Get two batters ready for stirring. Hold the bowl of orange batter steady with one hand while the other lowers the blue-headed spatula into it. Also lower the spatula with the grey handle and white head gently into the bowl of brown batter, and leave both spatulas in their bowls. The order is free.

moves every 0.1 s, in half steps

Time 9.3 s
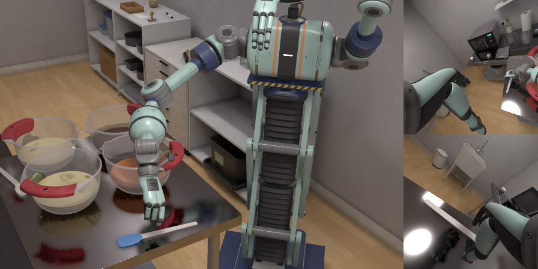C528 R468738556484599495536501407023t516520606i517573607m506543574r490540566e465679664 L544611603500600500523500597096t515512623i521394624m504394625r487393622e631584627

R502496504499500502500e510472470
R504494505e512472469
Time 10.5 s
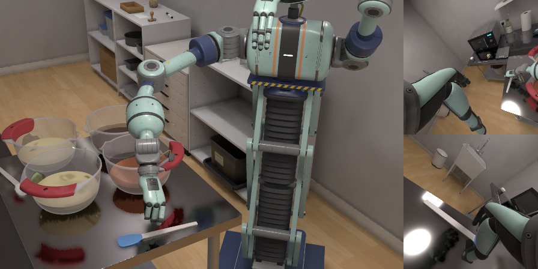C528 R468738556484599495536501407023t516520606i517573607m506543574r490540566e462660660 L544611603500600500523500597096t515512623i521394624m504394625r487393622e631585627

hold
R514510498501502498500
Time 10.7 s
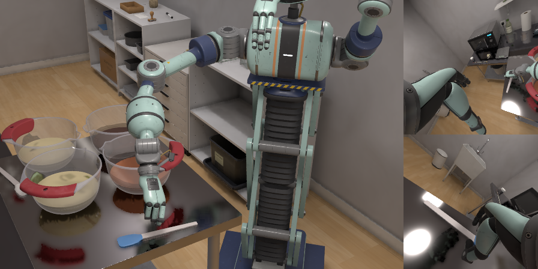C528 R468738556484599495536501407023t516520606i517573607m506543574r490540566e462660660 L544611603500600500523500597096t515512623i521394624m504394625r487393622e631585627

R523522490501506498500
R523528493503506500500
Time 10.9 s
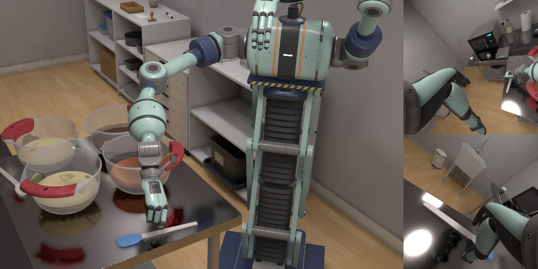C528 R470741554485599496534501406023t516520606i517573607m506543574r490540566e464662657 L543611604500600500523500597096t515512623i521394624m504394625r487393622e631585627

R517528498503504500500
R512524501
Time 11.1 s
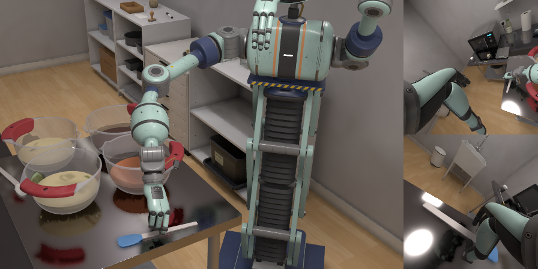C528 R472744553485599498533503406023t516520606i517573607m506543574r490540566e466664655 L544611603500600500523500597096t515512623i521394624m504394625r487393622e631585627

R506518505
R505516506
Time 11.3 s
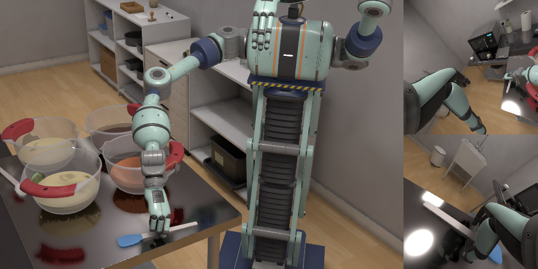C528 R472747553485599498533503406023t516520606i517573607m506543574r490540566e467665655 L544611603500600500523500597096t515512623i521394624m504394625r487393622e631585627

R505512506
R504504505
